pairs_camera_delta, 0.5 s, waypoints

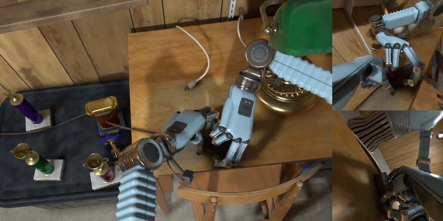R 141 87 808, -40 39 83, -10 89 -46, 55, tips 17 55 128, 25 130 128, 7 123 128, -10 65 57, -22 63 51. L 102 73 820, 34 55 76, -48 80 -36, 53, tips 16 -53 128, 25 -124 127, 7 -120 127, -9 -62 68, -20 -60 59. Camera 794, -8 -45 -89

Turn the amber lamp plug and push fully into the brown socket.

R: position x=+22 y=+11 z=-24 rotation rx=+1.6 ry=+1.8 rz=+7.0 grip=+9 thumb thumb_x=-2 thumb_y=-6 thumb_z=+0 index index_x=+0 index_y=-2 index_z=+0 middle middle_x=+0 middle_y=+6 middle_z=+0 ring ring_x=+1 ring_y=-4 ring_z=+10 little little_x=+0 little_y=-1 little_z=+6 | L: position x=+1 y=+2 z=+1 rotation rx=+0.0 ry=+0.2 rz=+0.2 grip=-4 thumb thumb_x=+0 thumb_y=-2 thumb_z=+0 index index_x=+0 index_y=+2 index_z=+0 middle middle_x=+0 middle_y=+2 middle_z=+0 ring ring_x=+0 ring_y=+0 ring_z=+0 little little_x=+1 little_y=+0 little_z=+0
